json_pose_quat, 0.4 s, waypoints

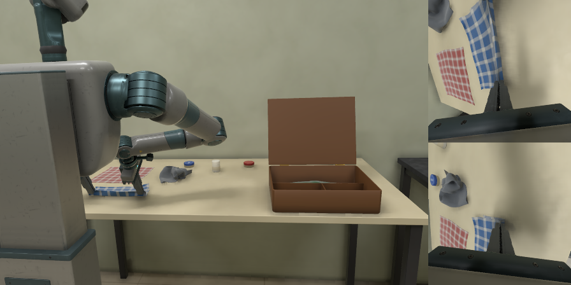R 468 -35 31, 50 2 -87, -87 -1 -50, 2. L 466 188 32, 50 -1 -87, -87 -1 -50, 3. Base. Camera -785 -544 535, 96 14 -23, 13 -99 -4
{"right": {"position": [0.468, -0.035, 0.031], "rotation": [0.189, -0.687, 0.679, -0.176], "gripper": 0.002}, "left": {"position": [0.466, 0.188, 0.032], "rotation": [0.177, -0.686, 0.680, -0.189], "gripper": 0.003}, "base": [0.000, 0.000, 0.000]}

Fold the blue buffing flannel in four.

{"right": {"position": [0.461, -0.036, 0.019], "rotation": [0.207, -0.682, 0.674, -0.193], "gripper": 0.003}, "left": {"position": [0.459, 0.187, 0.020], "rotation": [0.195, -0.680, 0.675, -0.208]}}
